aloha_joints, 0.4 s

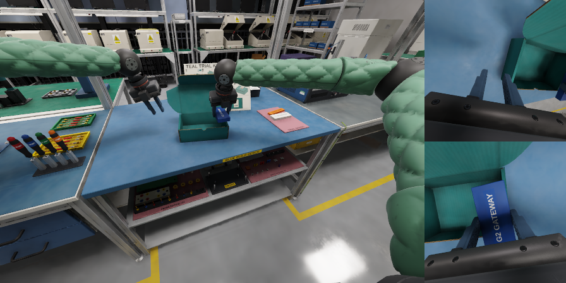R joints 105 44 -98 113 82 -81 65, 771 -142 123, 33 -1 -94, 9 -100 4, 57. L joints 119 43 -116 105 111 -63 55, 789 148 149, 13 -26 -96, -1 -97 26, 30. Torso joints 465. Base. Head -8 38. Camera 148 -12 456, 77 -11 -62, -14 -99 0
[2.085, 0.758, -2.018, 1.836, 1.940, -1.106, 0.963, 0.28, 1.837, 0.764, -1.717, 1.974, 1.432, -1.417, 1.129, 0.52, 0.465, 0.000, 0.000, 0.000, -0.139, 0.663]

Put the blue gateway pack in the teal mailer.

[2.085, 0.759, -2.018, 1.837, 1.940, -1.106, 0.964, 0.28, 1.816, 0.562, -1.713, 1.874, 1.419, -1.415, 1.325, 0.41, 0.465, 0.000, 0.000, 0.000, -0.138, 0.663]
